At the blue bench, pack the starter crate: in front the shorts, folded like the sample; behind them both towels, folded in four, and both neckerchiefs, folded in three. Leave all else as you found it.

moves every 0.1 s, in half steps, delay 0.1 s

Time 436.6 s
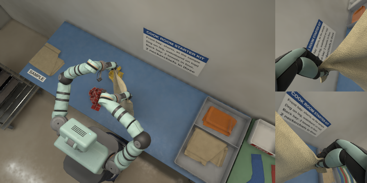C570 R476798348513599506588486545000t509534605i518539604m504544606e499761278 L452799400506597522409514461000t512468605i518457606m504459605e370803384

R539534512 L539536512
R540536514 L540534514
R538534514502500498500 L538532514501500496500
R536530514503500496500e532536513 L536530514503500494500
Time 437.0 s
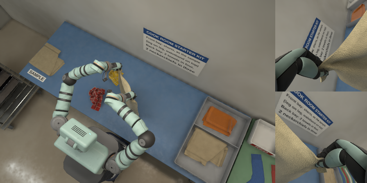C570 R483807351512599506588486545000t509534605i518539604m504544606e505767280 L460807403505598521409513462000t512468605i518457606m504459605e376808385

R536528514503500494500 L536528514503500494500
R538528514505500493500 L538528514503502492500
R540530514505500493500 L540530514503502492500
R540532516503500492500 L540532514503500492500
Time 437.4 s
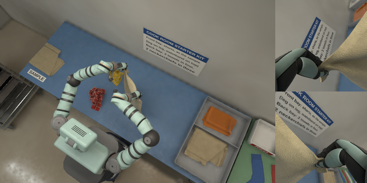C570 R492814355516598508587482545000t509534605i518539604m504544606e511774282 L469814407509597523409518463000t512468605i518457606m504459605e381814384

R540534516503500492500 L540534516505502491500
R538536514505500493500 L538536516505502491500
R538538514505500491500 L538536514505502491500
R538538516506500489500 L538538514506502489500
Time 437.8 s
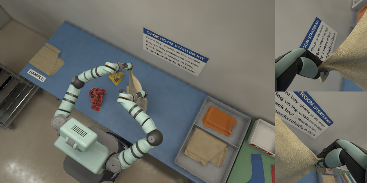C570 R503823360522597512586475544000t509534605i518539604m504544606e517782284 L480823411516595526410525464000t512468605i519457606m504459605e387822383

R538540516506500489500 L538540516504502488500
R538540516505500491500 L538540516504502490500
R540540514505500491500 L538540516506502489500
R540540514506500489500 L536540516506502489500
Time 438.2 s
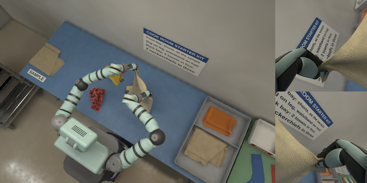C570 R511831364529595515584468543000t509534605i518539604m504544606e520788285 L488831415523593528411531466000t512468605i519457606m504459605e391827382

R538540514506500489500 L536538514506502489500
R536540516506500489500 L536540514506502489500
R536540516506500489500 L536540516506502489500
R536540514505500491500 L536540516506502489500
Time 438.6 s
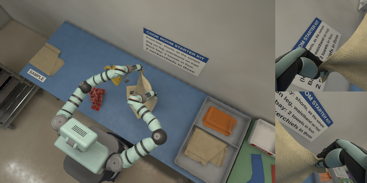C570 R520841368536591518581459542000t509534605i518539604m504544606e523796286 L497841419530590531414540469000t512468605i519457606m503459605e396833379

R536540514508500489500 L536540514506502489500
R534540513508500489500 L534538513504502488500
R527532510505500491500 L527532510504500490500
R519520507 L517520507503500492500
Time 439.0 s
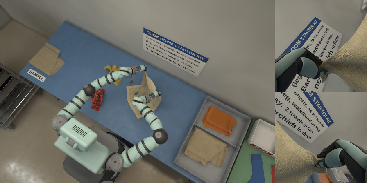C570 R529851372543587522578451540000t509534605i518539604m504544606e525804288 L506851423538586533417548472000t512468605i519457606m503458605e403836374

R508508503503500496500 L508508501
hold
hold
hold
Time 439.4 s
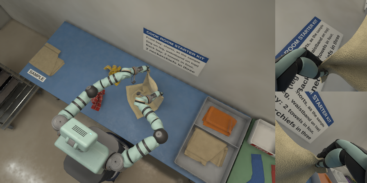C570 R532854373546586524576448539000t509534605i518539604m504544606e525806289 L509854425541585535418551473000t512468605i519457606m503458605e406837372

hold
hold
R500496500 L497496495
hold
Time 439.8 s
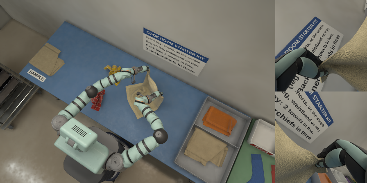C570 R532854373546586524576448539000t509534605i518539604m504544606e525806289 L509854425541585535418551473000t512468605i519457606m503458605e406837372

L497496495
hold
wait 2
R498504490 L496502499
R497510481 L496510501500502500500
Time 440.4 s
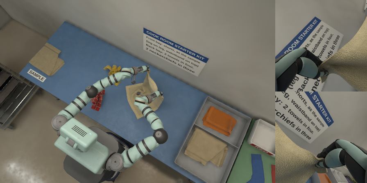C570 R532854373546586524576448539000t509534605i518539604m504544606e525806289 L509854424541585535418551473000t512468605i519457606m503458605e406836372

R496518473500502502500 L495518503
R495526467 L495526505500502502500
R492530470498502502500 L493530505
R490532476498502502500 L491530503500502502500
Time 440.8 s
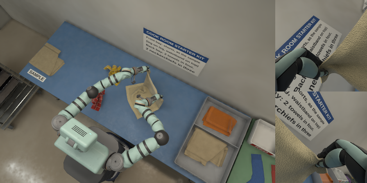C570 R532859367545586523577449538000t509534605i518539604m504544606e528809285 L509860426540585534417550474000t512468605i519457606m503458605e408838370

R488534484497502504500 L490534500499500506500
R489534490497502508500 L488536500497498508500
R491538493495502509500 L486538498496498510500
R491540493494500511500 L485538496496498510500
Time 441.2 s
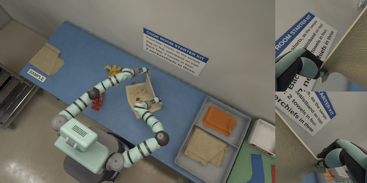C570 R530868364542589520580453538000t509534605i518539604m504544606e528813286 L508868427537587532415546473000t512468605i519457606m503459605e410839368

R491540493494500511500 L483540495494498511500
R489538492494500511500e499514506 L481540495494498511500
R487538492494500511500e499510504 L479536495496498512500i496526485
R483534491494500511500 L475532494496498514500
